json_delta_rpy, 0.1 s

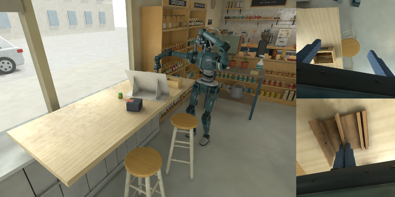R 485 -431 1063, 1 1 -100, 96 28 1, 2. L 285 45 1393, 0 0 -100, 0 100 0, 110. Base. Camera 1977 1142 1739, -58 -69 -43, -76 65 -1

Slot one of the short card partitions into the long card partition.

{"right": {"position": {"x": 0.1, "y": 0.0, "z": 4.6}, "grip": 0.00}}
